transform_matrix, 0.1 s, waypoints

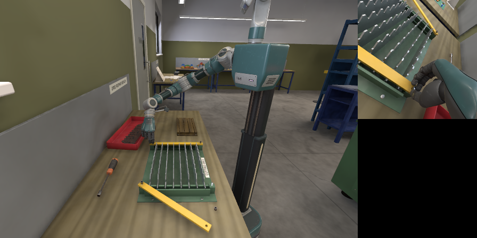R 538 -232 58, 0 -2 -100, 45 89 -2, 4, tips 15 37 124, 23 60 124, 7 53 125, -10 40 64, -21 39 58. Base. Camera 841 584 553, -47 -79 -38, -86 51 2
matrix: -0.892 0.453 0.005 0.538 0.452 0.891 -0.025 -0.232 -0.015 -0.020 -1.000 0.058; gripper: 0.004; thumb: 0.015 0.037 0.124; index: 0.023 0.060 0.124; middle: 0.007 0.053 0.125; ring: -0.010 0.040 0.064; little: -0.021 0.039 0.058
base: 0.000 0.000 0.000

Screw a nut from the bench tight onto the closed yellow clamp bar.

matrix: -0.469 0.883 0.002 0.537 0.883 0.469 -0.019 -0.229 -0.018 -0.007 -1.000 0.058; gripper: 0.000; thumb: 0.016 0.050 0.120; index: 0.022 0.055 0.123; middle: 0.005 0.044 0.122; ring: -0.010 0.040 0.060; little: -0.020 0.039 0.054
base: 0.000 0.000 -0.001
